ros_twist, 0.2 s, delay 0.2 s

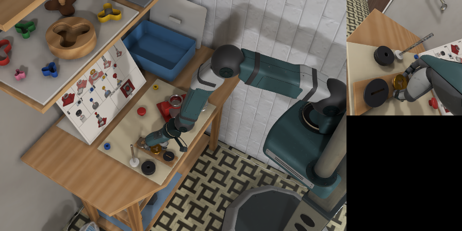R 509 341 37, 13 -11 -98, 65 76 0, 26, tips 15 18 125, 15 75 125, 6 44 71. Base. Camera -164 872 1426, 43 -40 -81, -69 -72 -1

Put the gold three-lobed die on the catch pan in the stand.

twist: {linear: {x: 0.004, y: -0.006, z: 0.007}, angular: {x: 0.00, y: 0.00, z: -0.03}}
gripper: {position: 0.011}
thumb: {thumb_x: 0.000, thumb_y: 0.000, thumb_z: 0.000}
index: {index_x: 0.000, index_y: 0.000, index_z: 0.000}
middle: {middle_x: 0.000, middle_y: 0.000, middle_z: -0.008}
cmd_vel: {linear: {x: 0.000, y: 0.000}, angular: {z: 0.00}}
